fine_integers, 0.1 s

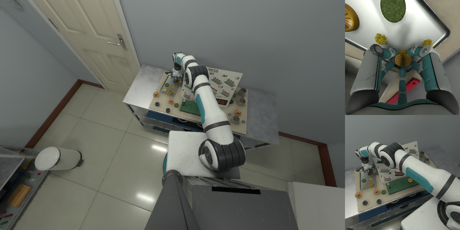R 752 192 45, 0 -1 -100, 79 -61 0, 45, tips 0 -31 146, 29 -10 147, 18 25 147, -18 25 147, -29 -9 147. Base. Camera 4 192 919, 40 2 -92, 6 -100 0
75209,19248,4503,28131,13915,-86,4510,0,-3080,14647,2903,-970,14663,1785,2470,14673,-1767,2472,14659,-2877,-907,14660,0,0,0

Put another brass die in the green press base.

75239,19245,3470,28138,14072,-55,2685,0,-2580,14647,2403,-770,14663,1485,2070,14673,-1467,2072,14659,-2377,-807,14660,-9,-7,0
